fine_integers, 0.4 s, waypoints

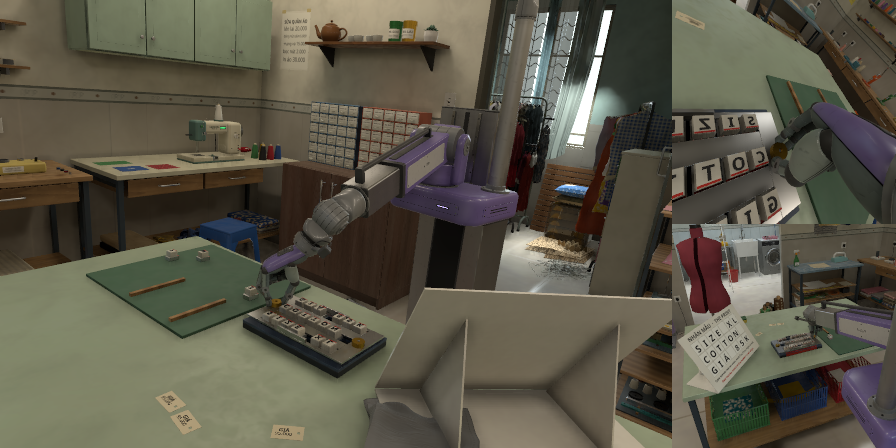R 744 79 48, 0 0 -100, 78 -63 0, 17, tips 14 31 121, 24 64 122, 5 63 122, -8 28 68, -16 31 58. Base. Camera 1354 862 518, -68 -68 -27, -72 69 8
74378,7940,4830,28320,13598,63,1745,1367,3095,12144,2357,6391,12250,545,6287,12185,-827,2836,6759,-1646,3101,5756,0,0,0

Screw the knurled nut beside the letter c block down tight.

74406,7872,4877,24677,19439,14,2008,1431,3079,12123,2361,6652,12261,528,6419,12160,-830,2937,6991,-1621,3115,5898,5,4,1
